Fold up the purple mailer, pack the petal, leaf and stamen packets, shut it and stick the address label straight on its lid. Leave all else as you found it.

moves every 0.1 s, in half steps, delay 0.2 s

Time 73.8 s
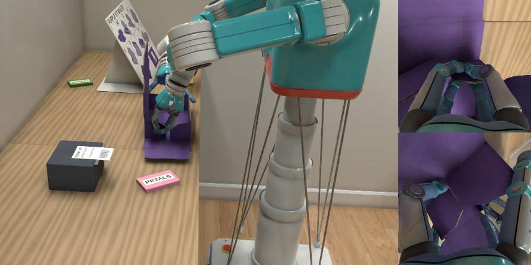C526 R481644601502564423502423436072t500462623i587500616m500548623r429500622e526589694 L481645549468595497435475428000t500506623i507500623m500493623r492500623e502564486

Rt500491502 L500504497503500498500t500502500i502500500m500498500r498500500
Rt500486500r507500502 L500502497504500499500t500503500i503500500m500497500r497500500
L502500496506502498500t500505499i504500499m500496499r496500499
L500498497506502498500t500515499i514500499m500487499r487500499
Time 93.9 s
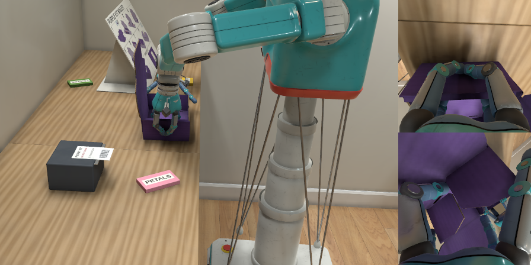C526 R481645601501565424502424435071t500463619i589500614m500548623r415500616e526589694 L485647549495600503432499427011t500505620i506500621m500480619r480500619e502560485

R503490513i499500500
R501474530i499500501
R504458553500506500500i498500502 Lt500488492i480500486m500507497r507501497
R513450569501512502500i502500499 Lt500489493i481500487m500506498r506501498
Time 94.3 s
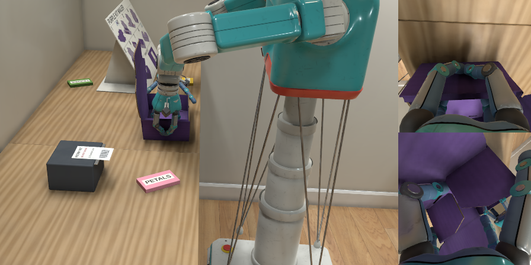C526 R481644603502565424502424435074t500460620i587500616m500548623r417500618e527588696 L485647549495600503432499427011t500505620i506500621m500480619r480500619e502560485

R533444568507512509500i502500498
R552440556518506519500i505500496
R565432518530488532500i505500496 Lr507501497
R569430481541468542500i505500496e480426503 Lr507501497
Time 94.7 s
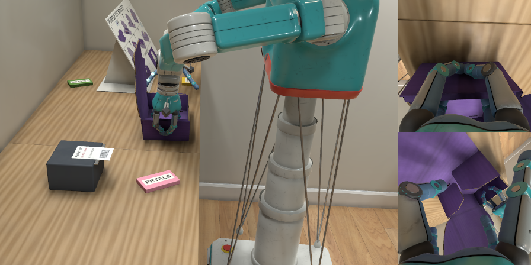C526 R486633616493568427501427432076t500458620i588500616m500548623r417500618e534574711 L484647549495600503432499427013t500506621i506500621m500480619r479500619e502560485

R546442459539462540500i505500496 Lr507501497
R515460455528468529500i505500496 Lr507501497
R504476469515480516500 Lr507501497
R501490489i502500498 Lr507501497
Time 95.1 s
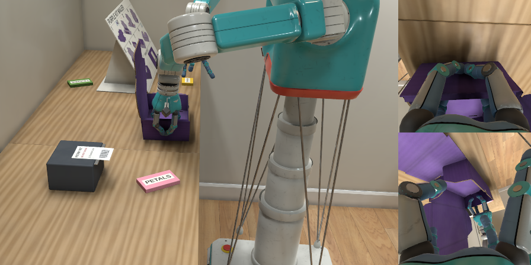C526 R497621612485582445534452419076t500458620i592500613m500548623r417500618e527563708 L485647549495600503432499427013t500506621i506500621m500480619r479500619e502560485

R502496499500498500500 Lr507501497
Ri499500500 Lr507501497
Ri497500502 Lr507501497
Ri496500503 Lr507501497
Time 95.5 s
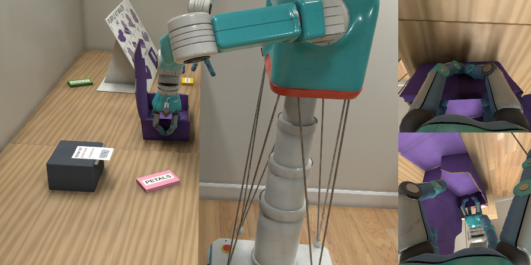C526 R497619610485584447541457420076t500458620i594500611m500548623r417500618e525562706 L485647549495600503432499427013t500506621i506500621m500480619r479500619e502560485

Lr507501497
R504498502 Lr507501497
Lr507501497
R501498502 Lr507501497
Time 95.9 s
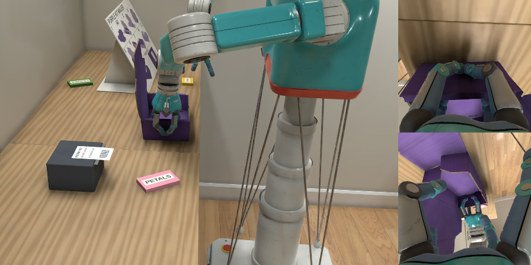C526 R497619610485584447541456420076t500458620i590500613m500548623r417500618e526562706 L485647549495600503432499427013t500506621i506500621m500480619r479500619e502560485

Lr507501497
Lr507501497
Lr507501497
R507500487501494504500t500487503i467500510m500507500r528500506 Lr507501497
R514504466505482509500 Lr507501497
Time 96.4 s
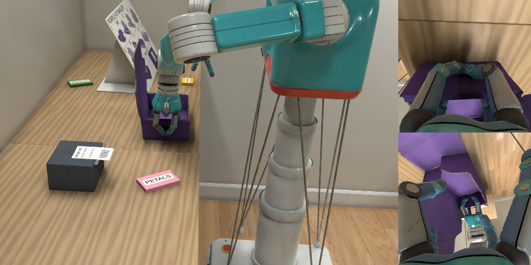C526 R497619610485584447540456420076t500458620i590500614m500548623r417500618e526562706 L484647549495600503432499427013t500506621i506500621m500480619r479500619e502560485

R523508439507470515500t500490502r524500503 Lr507501497
R530512415509458521500i487500501e445514426 Lm499507497r507501497
R530522408509458521500e444516412 Lm499507497r507501497
R526538411508466517500r501500500 Lm499507497r507501497
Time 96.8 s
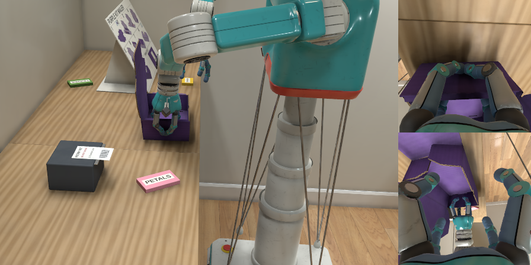C526 R501621598488585448561465429095t500446623i558500623m500554623r445500623e518565696 L485647549495600503432499427013t500506621i506500621m500480619r479500619e502560485

R518546430505480509500 Lm499507497r507501497
R510546449501492504500 Lm499507497r507501497
R504534466 Lm499507497r507501497
R503518475 Lm499507497r507501497
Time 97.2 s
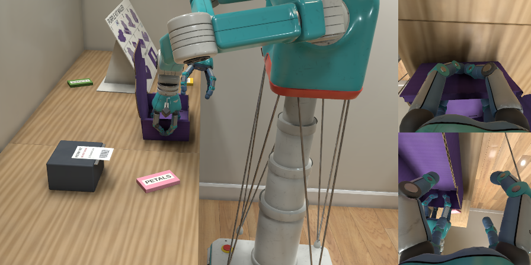C526 R505631582489586450575474439095t500446623i555500623m500554623r446500623e511573680 L484647549495600503432499427013t500506621i506500621m500480619r479500619e502560485

R501508476 Lm499507497r507501497
R501508472e493508472 Lm499507497r507501497
R502510468e493508465 Lm499507497r507501497
R504510466 Lm499507497r507501497
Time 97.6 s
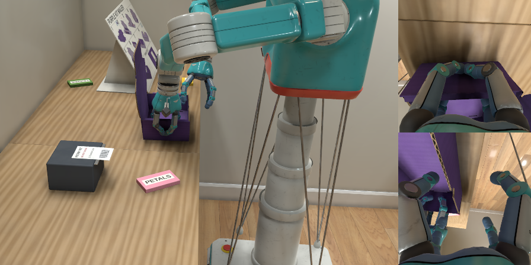C526 R505635576489586449575473439095t500446623i555500623m500554623r446500623e510577674 L485647549495600503432499427013t500506621i506500621m500480619r479500619e502560485

R504508469 Lm499507497r507501497
R503504472 Lm499507497r507501497
R502502473 Lm499507497r507501497
R503502475 Lm499507497r507501497
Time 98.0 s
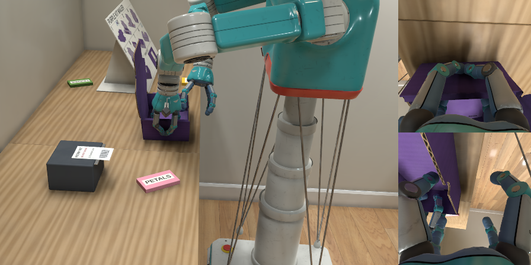C526 R506637569489586450575473439095t500446623i555500623m500554623r446500623e509579667 L484647549495600503432499427013t500506621i506500621m500480619r479500619e502560485

R501500476 Lm499507497r507501497
R503500478 Lm499507497r507501497
R503500478 Lm499507497r507501497
R503500478 Lm499507497r507501497
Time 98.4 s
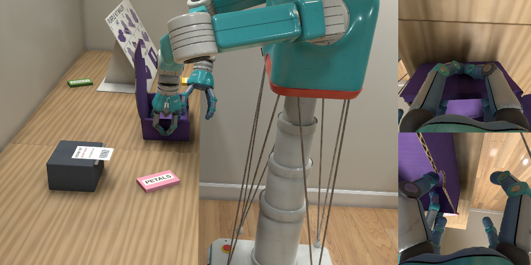C526 R506638564489586450574473439095t500446623i555500623m500554623r446500623e509581662 L485647549495600503432499427013t500506621i506500621m500480619r479500619e502560485

R500498484e496496482 Lm499507497r507502497
R502498493 Lm499507497r507502497
Lm499507497r507502497
Lm499507497r507502497
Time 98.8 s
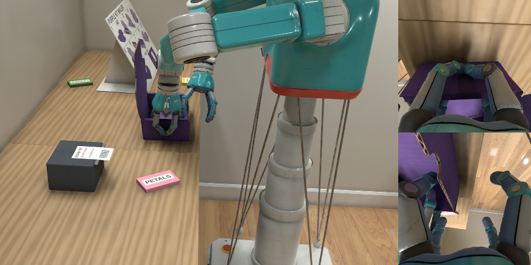C526 R506638560489586450575473439095t500446623i555500623m500554623r446500623e508581658 L485647549495600503432499427013t500506621i506500621m500480619r479500619e502560485

Lm499507497r507502497
R502502499 L500498500m499507497r507502497
R502508499 L500502500m499507497r507502497
R502514499 L503504500m499507497r507502497
R502514499 L503506500t500487492i480500486m499508497r509502497
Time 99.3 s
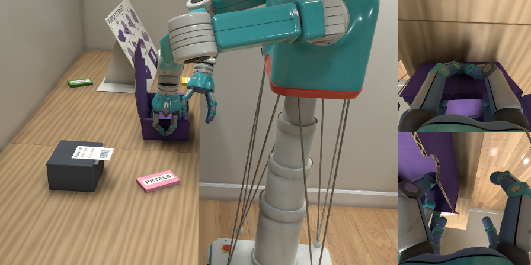C526 R506639560489586449574473439095t500446623i555500623m500554623r446500623e509581658 L484647549495600503432499427012t500506621i506500621m500480619r480500619e502560485

R503514500 L503508500t500485490i477500483m499511495r512502495
R501514502 L503510500t500484488i475500479m499514493r515502493
R500516503 L503514500t500483487i474500478m499515492r516502492
R498520504r504500501 L503516500m499515492r515502492
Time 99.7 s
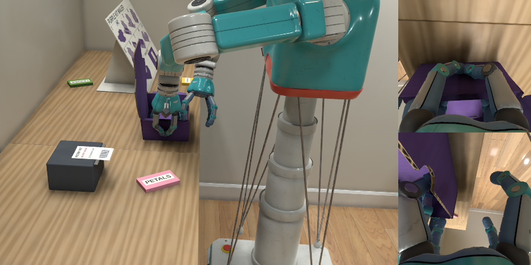C526 R506642560489585449575473439095t500446623i555500623m500554623r442500622e510584658 L484647549494600503432499427011t500505621i506500621m500480619r480500619e502560485

R498524504r506500502 L503518500m499515493r515502493
R497526505r510500502 L503522500r516500492
R498528507r513500503 L503524500m500516492
R496530508r517500504 L504528499
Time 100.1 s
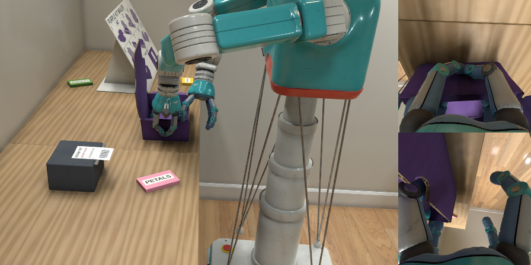C526 R506644560488584447576473440095t500446623i555500623m500554623r435500620e511586659 L484647549494600504432498427011t500505620i506500621m500480618r480500619e502561485

R495530509i499500500m500498500r515500504
Rt500504500i493500500m500492500r519500504 L504528499t500484488
Rt500507500i489500500m500489500r524500504
Rt500508500i489500500m500489500r526500505
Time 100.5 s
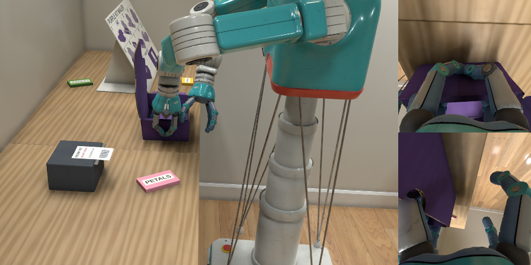C526 R506646560487584447577474441093t500446623i553500623m500552623r428500619e511587659 L484648549493600504432498427011t500505620i506500620m500480618r480500618e502561485

Rt500507500i491500500m500491500r527500505
Ri493500500m500493500r529500505
Rt500501501i500500501m500499500r525500505
Rt500498501i505500501m500505501r522500505
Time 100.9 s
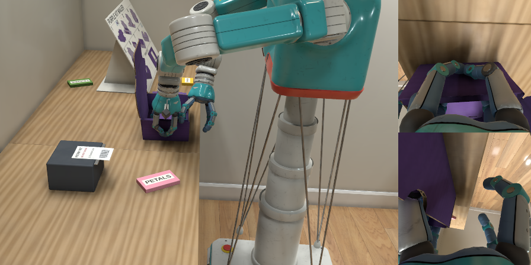C526 R506646560487584447577475441074t500453623i541500623m500540623r428500619e511587659 L484648549493600504432498427011t500505620i506500620m500480618r480500618e502561485

Rt500496500i508500500m500508500r520500504
R497522510t500496500i508500499m500508500r517500504
R496526508i507500500m500507500
R496530508t500498500i505500500r517500505e502506493
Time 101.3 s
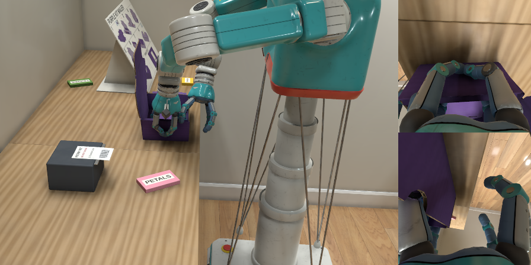C526 R506646560488584447577475441085t500448623i547500624m500546623r427500619e511587659 L484648549493600504432498427011t500505620i506500620m500480618r480500618e502561485

R497534510m500504500r517500505
R497532510i502500499
Rt500502501i498500500m500498500r521500506
Rt500506501i492500500m500492500r527500506
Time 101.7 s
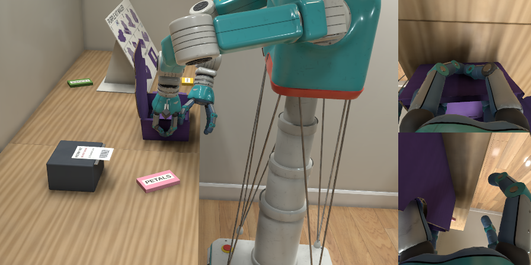C526 R506648560487584448577476441092t500446623i552500624m500551624r425500618e511587658 L484648549493600504432498427011t500505620i506500620m500480618r480500618e502561485

Rt500510501i486500500m500486499r533500506
Rt500511500i487500499m500487499r534500506
Rt500507500i494500499m500494499r531500506
Rt500500501i503500500m500503500r526500506
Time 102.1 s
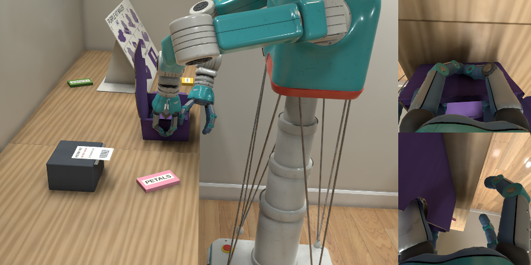C526 R506648560487584448578476442074t500452623i541500623m500540623r426500618e511587658 L484648549493600504431498427011t500505620i506500620m500480618r480500618e502561485

Rt500496501i508500501m500508501r523500506
Rt500494501i510500501m500510501r521500506 L504520499t500491495i485500491m500508497r508500497
Rt500493500i508500500m500508500r519500505 L504506499t500499500i499500500m500501500r501500500
Ri506500500m500506500 L504500499t500501500i501500500m500499500r499500500
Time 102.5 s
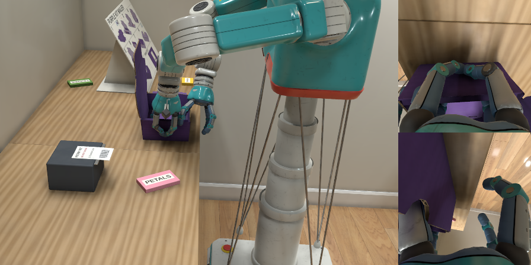C526 R506648559487584448577476442077t500454623i546500624m500545624r426500618e511587658 L484648549494600504431498427011t500505620i506500621m500480618r480500618e502561485

Rt500492500i504500499m500504500r518500505 L503500498t500502499i503500500m500497500r498500500
Ri503500500m500503500r517500505 L502500499t500503499i503500499m500496500r497500500
Li503500499r497500500
R501526514t500492500i502500500m500502500 Li502500500m500498500
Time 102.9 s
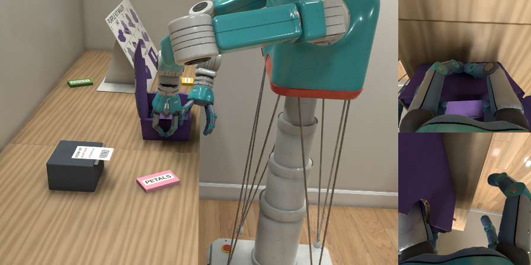C526 R506648559487584448577476441084t500454623i552500623m500551624r426500618e511587658 L485647549495600504432499427018t500508620i509500621m500477619r477500619e502561485

Rt500493501i500500499m500500499r518500506 Lt500501500m500498500
Rt500495501i497500500m500497500r521500506 Lr499500500
R501516514t500498501i493500500m500493500r525500506 L500500500
R501498514i493500500m500493500
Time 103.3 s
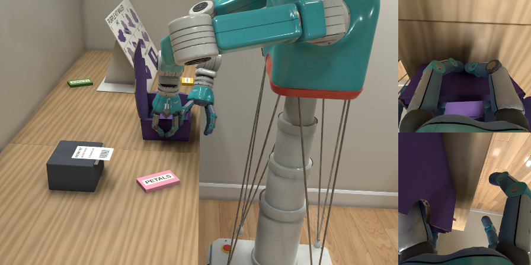C526 R506648559487584448577476441084t500453623i552500623m500551623r426500619e511587658 L485647549495600503432499427022t500510620i511500621m500475619r475500619e502561485

R500480513t500498500i496500500m500496500r524500505 Lm500501500
R499462508t500498500i501500500m500501500r519500504 Lm500502500r501500500
R500454516t500494500i508500500m500509500r510500501e488468514 Lm500505500
R500452533r505500500 Lm500506499r503500500
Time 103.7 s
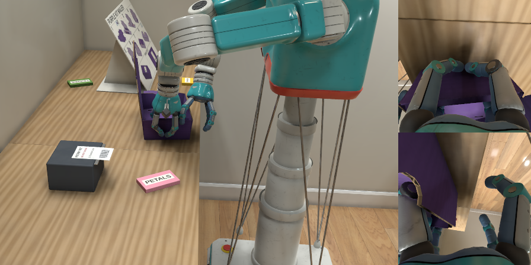C526 R506644561489586449575474440081t500451623i546500623m500545623r443500623e510585659 L485647549495600504432499427026t500510620i511500621m500471620r474500619e502561485

R500462548 Lm500506499r505500500
R500480536r501500500 Lm500505499r506500499
Rr499500500 Lr507500499
Lm500504499r507500499
